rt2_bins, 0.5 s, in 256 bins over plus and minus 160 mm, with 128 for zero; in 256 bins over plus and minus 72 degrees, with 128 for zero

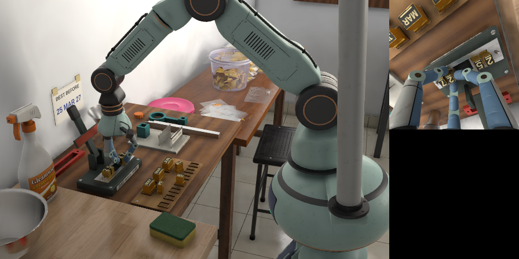R 517 -8 52, -5 1 -100, 96 29 -4, 18, tips 0 -22 146, 7 4 141, -18 10 147. Base. Camera 105 1131 764, 15 -88 -46, -99 -17 0

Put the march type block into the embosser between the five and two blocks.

0 126 128 141 128 128 128 201 128 128 128 137 133 132 127 130 128 128 128 128
